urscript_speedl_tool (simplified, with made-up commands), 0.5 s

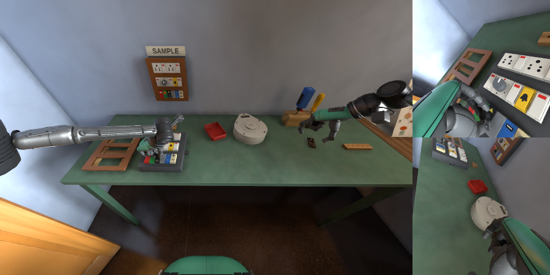R 416 370 391, 1 100 -3, -77 3 64, 43, tips 15 7 119, 15 86 119, 6 44 74, -10 40 66, -22 39 59. L -213 468 375, 0 100 0, 89 0 -45, 10, tips 15 -33 125, 24 -58 125, 7 -58 125, -10 -40 61, -21 -39 56. Base. Head 0 38. Camera 538, 0 70 72, 100 0 0

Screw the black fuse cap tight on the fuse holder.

right: speedl(in_tool([0.000, 0.000, 0.000, 0.00, 0.00, 0.00]), a=5)
right: rq_move(143)
right: set_thumb([0.000, 0.000, 0.000])
right: set_index([0.000, 0.000, 0.000])
right: set_middle([0.000, 0.000, 0.000])
right: set_ring([0.000, 0.000, 0.000])
right: set_little([0.000, 0.000, 0.000])
left: speedl(in_tool([0.002, 0.003, 0.001, -0.03, 0.00, 2.00]), a=5)
left: rq_move(255)
left: set_thumb([0.002, -0.009, -0.003])
left: set_index([-0.002, 0.005, -0.001])
left: set_middle([0.000, 0.005, -0.004])
left: set_ring([0.001, -0.001, -0.008])
left: set_little([-0.002, -0.002, -0.005])
set_base([0.000, 0.000, 0.000])
set_head([0.00, 0.00])
